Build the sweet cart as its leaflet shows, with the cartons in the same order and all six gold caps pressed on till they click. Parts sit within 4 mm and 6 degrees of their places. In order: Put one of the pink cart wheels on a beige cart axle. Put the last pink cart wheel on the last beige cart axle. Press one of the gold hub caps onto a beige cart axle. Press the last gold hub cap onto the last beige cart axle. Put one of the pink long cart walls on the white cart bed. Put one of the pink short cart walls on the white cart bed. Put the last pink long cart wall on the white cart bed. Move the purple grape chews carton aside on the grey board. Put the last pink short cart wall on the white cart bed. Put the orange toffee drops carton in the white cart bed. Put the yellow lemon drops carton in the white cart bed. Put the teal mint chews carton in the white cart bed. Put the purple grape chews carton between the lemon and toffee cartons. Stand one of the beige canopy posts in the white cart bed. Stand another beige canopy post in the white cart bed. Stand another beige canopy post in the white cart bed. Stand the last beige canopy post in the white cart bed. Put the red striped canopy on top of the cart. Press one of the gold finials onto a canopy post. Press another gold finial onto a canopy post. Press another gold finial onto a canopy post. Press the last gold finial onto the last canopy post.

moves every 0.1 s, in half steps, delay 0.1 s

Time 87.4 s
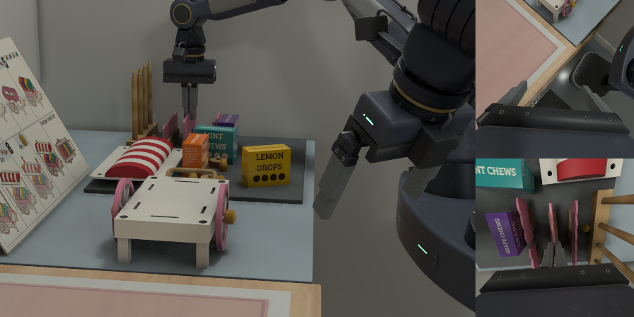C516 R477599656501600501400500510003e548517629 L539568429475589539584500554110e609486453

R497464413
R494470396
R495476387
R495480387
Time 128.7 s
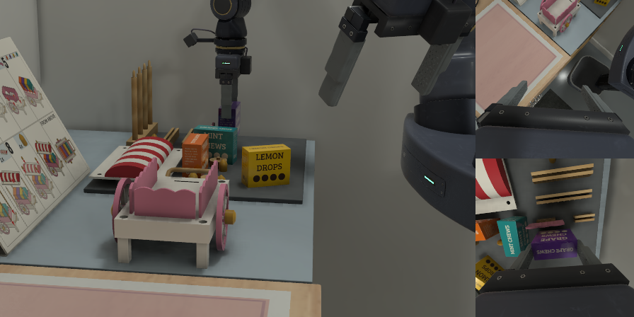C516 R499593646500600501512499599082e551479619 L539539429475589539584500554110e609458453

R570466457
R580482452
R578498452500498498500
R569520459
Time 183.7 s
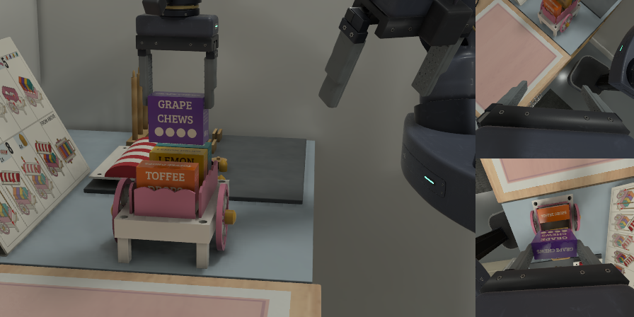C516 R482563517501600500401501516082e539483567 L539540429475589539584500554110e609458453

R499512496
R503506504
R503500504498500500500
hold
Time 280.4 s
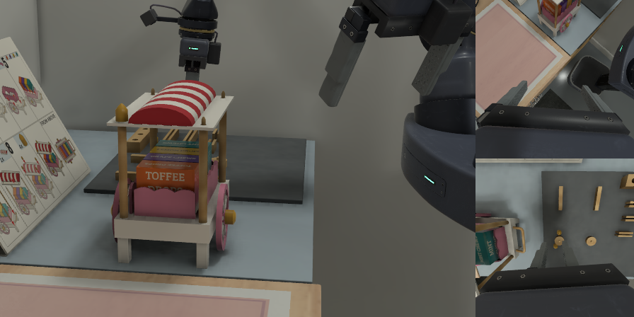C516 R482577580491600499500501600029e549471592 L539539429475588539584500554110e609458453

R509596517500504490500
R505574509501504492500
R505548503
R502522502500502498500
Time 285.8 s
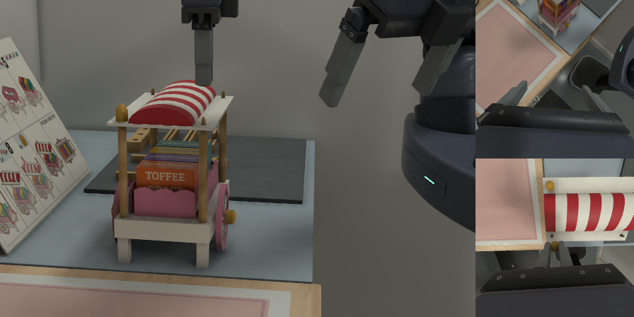C516 R493551496501600501503499600016e550480548 L539540429475588539584500554110e609458453

R502522502
R503508504500500500500
hold
hold
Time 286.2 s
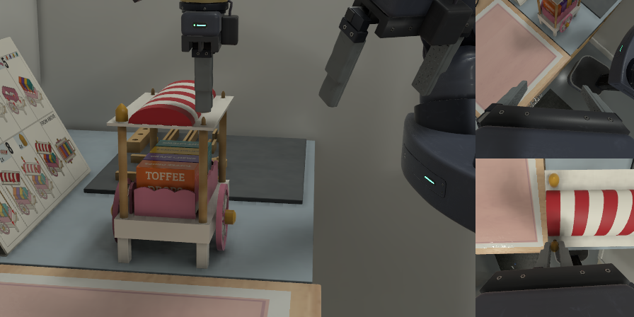C516 R493558495501600500503500600016e549482547 L539540429475588539584500554110e609458453

hold
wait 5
R503502504
R503504504
R503508504
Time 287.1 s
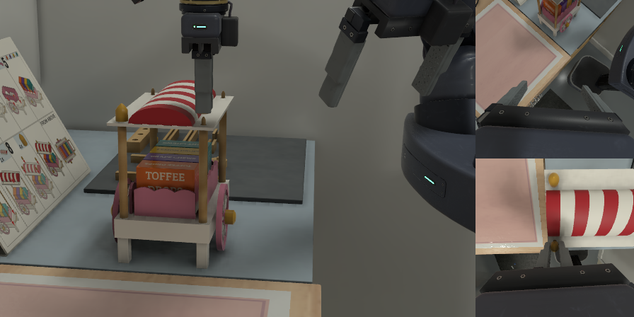C516 R493559495501600500503500600016e549482547 L539540429475588539584500554110e609458453

R503510504
R502510502
R500506502
hold
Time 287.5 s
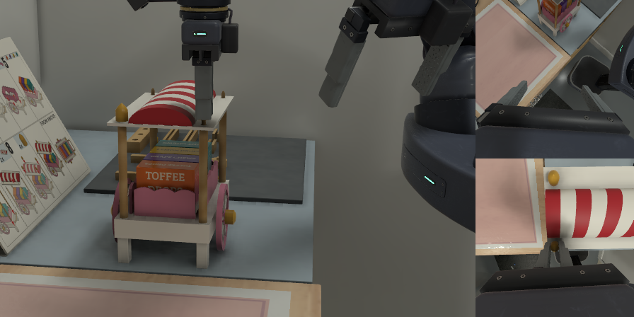C516 R493561495501600501503499600016e549483546 L539540429475588539584500554110e609458453

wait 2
R502500502
R502504502
R503506504
R503508504
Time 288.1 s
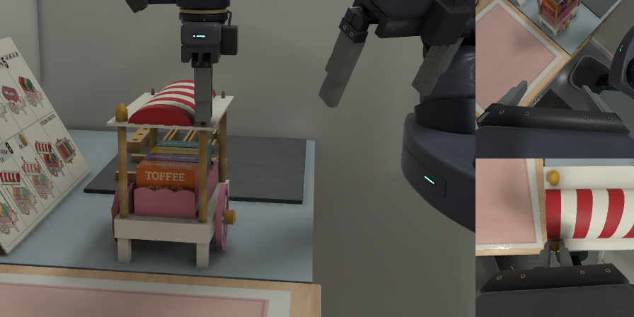C516 R493562495501600500503500600016e549483546 L539540429475588539584500554110e609458453

R503508504
R502512502
R502516502
R503522504
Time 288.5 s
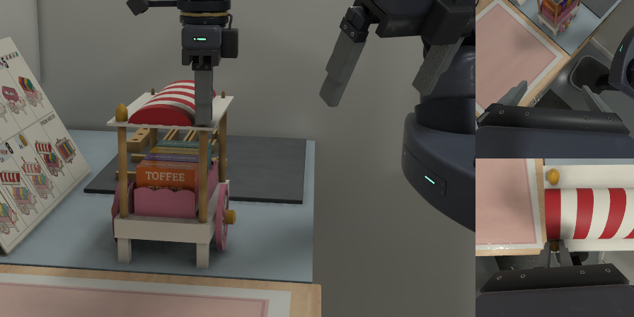C516 R493563495501600500503500600016e548483546 L539539429475588539584500554110e609458453

R503524506
R503498504
hold
hold
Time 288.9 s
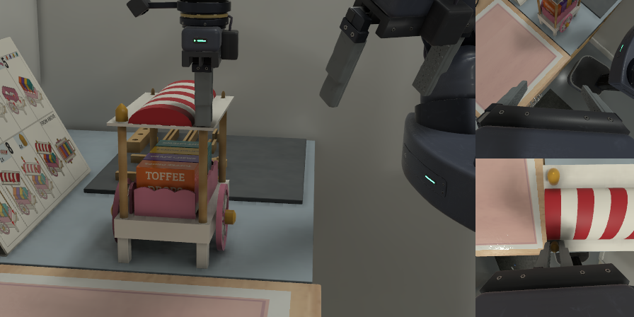C516 R493563495501600500504500600016e548483546 L539540429475588539584500554110e609458453

hold
hold
hold
R503498504500500500510
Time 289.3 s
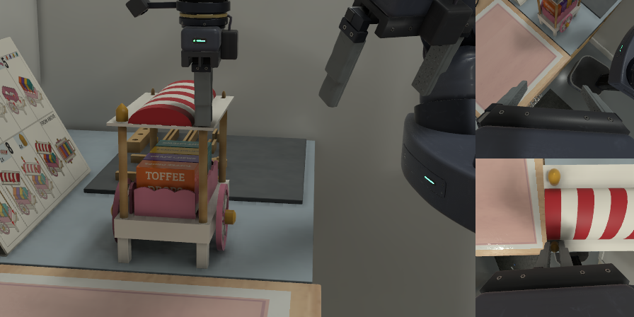C516 R493563495501600500503500600016e548483546 L539540429475588539584500554110e609458453

hold
hold
hold
hold
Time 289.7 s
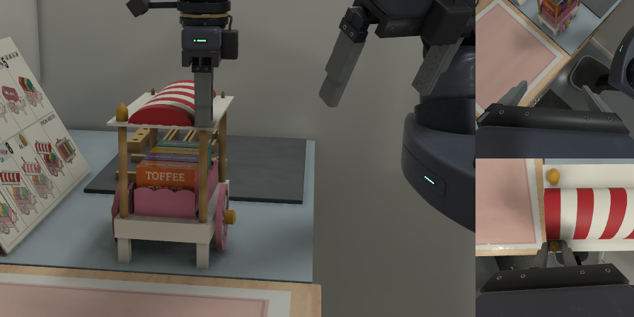C516 R493563495501600500503500600026e549483546 L539539429475588539584500554110e609458453

hold
R503474504
R501448506500500500504
R496438525500500502500
R491444550501500504500
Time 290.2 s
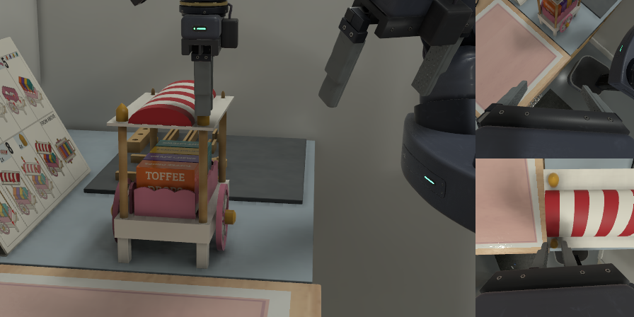C516 R493558495501600500503500600026e549482547 L539540429475588539584500554110e609458453

R484458581501500506500
R479474602499502508500
R478488612499502508500
R478494612501500508500
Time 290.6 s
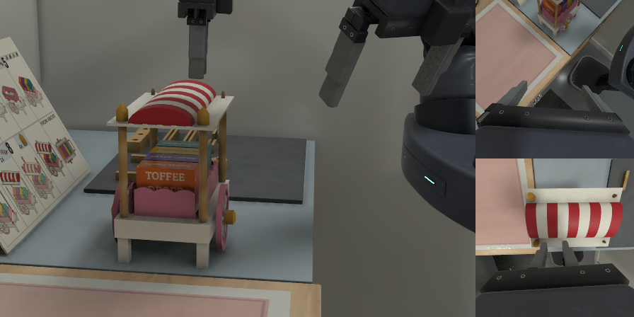C516 R490549511497600500504500600030e552473558 L539540429475588539584500554110e609458453

R476500613501500508500
R476504611501502508500
R477506615501502508500
R478508612501502508500
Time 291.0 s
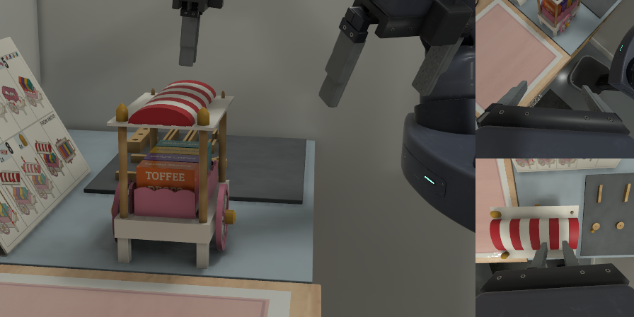C516 R484549535491600501505500600030e555467572 L539540429475588539584500554110e609458453

R478510610501502508500
R476512613501500508500
R476514613501500508500
R478514608499502508500
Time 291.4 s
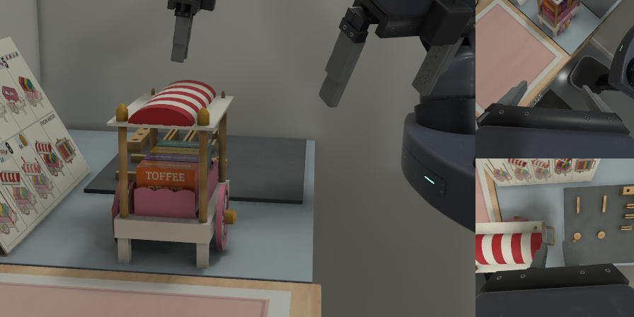C516 R480551556486599502506499600030e557465584 L539540429475588539584500554110e609458453

R478514608499502508500
R478516610501502508500
R478518608501502508500
R478520610501500508500
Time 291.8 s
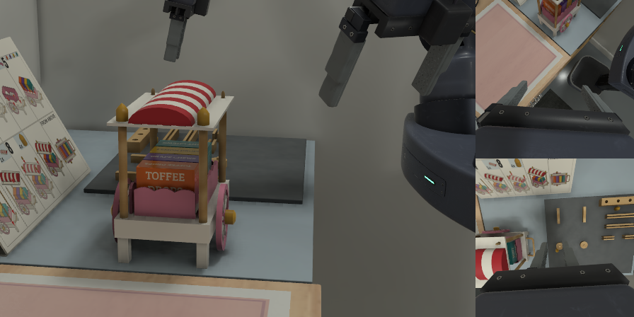C516 R474555583479598502507500600030e557465594 L539539429475588539584500554110e609458453

R478522610501500508500
R478524610501502508500
R478528608501502508500
R477532605501502508500
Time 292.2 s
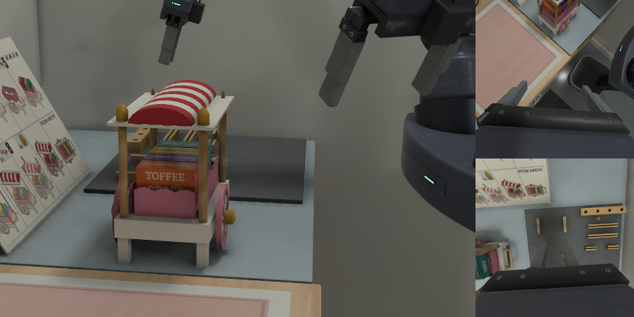C516 R468560607474597503507499600030e554469603 L539539429475588539584500554110e609458453

R477538605501500508500
R479542600499500508500
R481550600500502510500
R481556592501502510500
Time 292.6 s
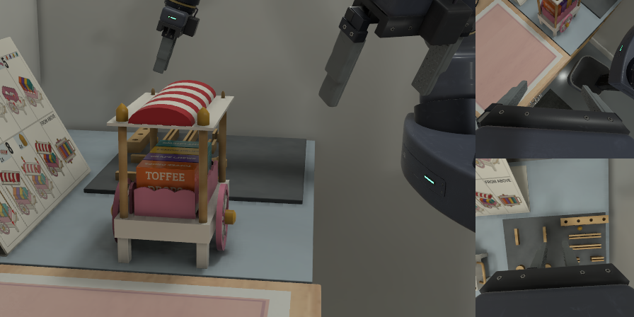C516 R463569629469595503508500600030e549476613 L539539429475588539584500554110e609458453

R483566586501502508500
R483578577501502508500
R489584558501500508500
R494584539501500508500
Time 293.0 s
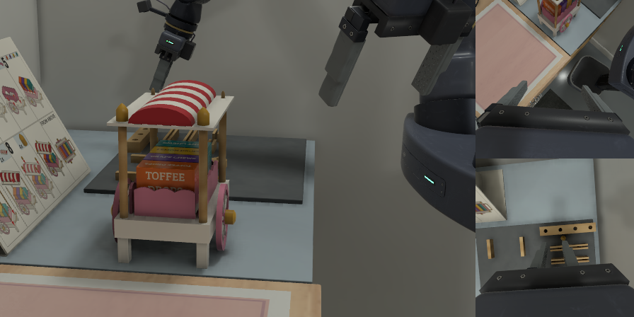C516 R459583648463593504509500600030e544488623 L539539429475589539584500554110e609458453

R497566521501502508500
R499542506
R502518500500500502500
hold
